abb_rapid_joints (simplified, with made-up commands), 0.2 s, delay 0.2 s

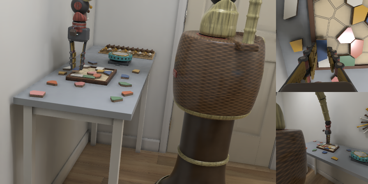R joints 12 42 27 80 1 31 92, 646 -131 57, 0 1 -100, -97 25 0, 26. Torso joints 309. Base. Camera 601 1467 457, -15 -94 -30, -99 13 10
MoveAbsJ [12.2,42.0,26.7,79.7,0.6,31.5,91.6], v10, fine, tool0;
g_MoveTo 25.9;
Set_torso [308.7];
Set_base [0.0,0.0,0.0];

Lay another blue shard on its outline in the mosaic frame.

MoveAbsJ [12.2,42.6,26.7,79.3,0.6,31.4,91.5], v20, fine, tool0;
g_MoveTo 22.3;
Set_base [0.0,0.2,0.0];
